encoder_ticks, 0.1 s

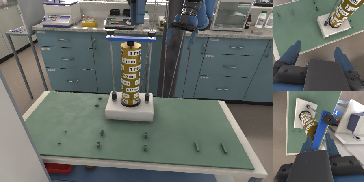R joints -29 43 88 1 -111 -114, 616 88 408, 29 18 -94, 54 78 32, 38. L joints -2 -13 140 0 -92 0, 439 201 292, 58 -3 -82, -5 -100 0, 94. Torso joints 832. Base. Camera 1199 414 547, -73 -40 -56, -50 87 2
1717,2540,3045,2060,788,750,38,2023,1901,3638,2053,1005,2044,94,832,0,0,2048

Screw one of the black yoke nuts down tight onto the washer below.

1691,2628,2891,2070,781,490,38,2022,1902,3638,2052,1003,2045,94,832,0,0,2048
